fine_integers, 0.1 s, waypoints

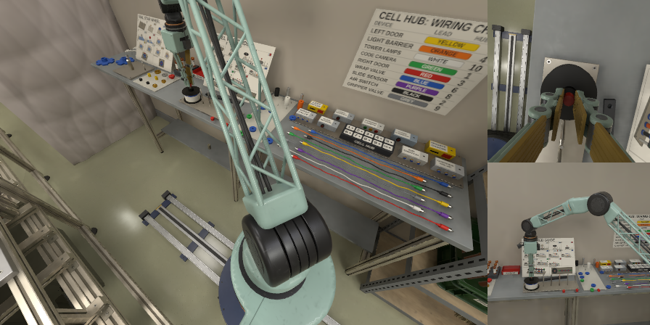R 846 -467 120, 0 0 -100, 1 -100 0, 17. Base. Camera 25 148 612, 37 -51 -77, -81 -59 0
84579,-46743,12029,31406,224,13,1728,0,0,0

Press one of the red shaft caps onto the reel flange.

84574,-46738,10816,31416,-1,-1,847,59,3,1
